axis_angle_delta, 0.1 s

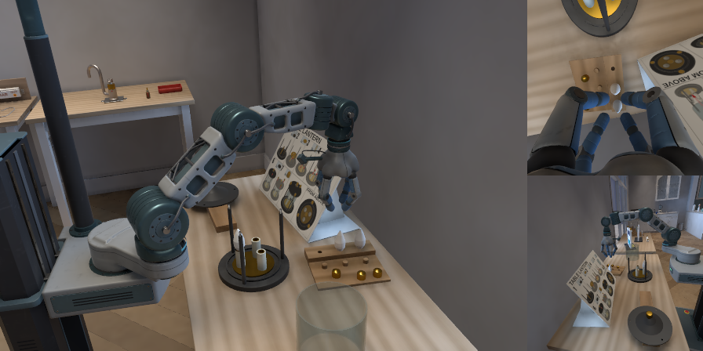R 643 63 184, -1 0 -100, 80 60 0, 34, tips 0 -26 157, 27 0 158, 0 26 157, -27 0 158. Base. Camera 307 -974 785, 12 90 -43, 99 -15 -5

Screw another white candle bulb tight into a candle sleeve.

position: 1.1 0.1 -4.4; rotation: 0.02 -0.07 1.00 6.5; thumb: 0.0 0.1 0.0; index: 0.0 0.0 0.0; middle: 0.0 0.0 0.0; ring: 0.0 0.0 0.0
base: 0.0 0.0 0.0
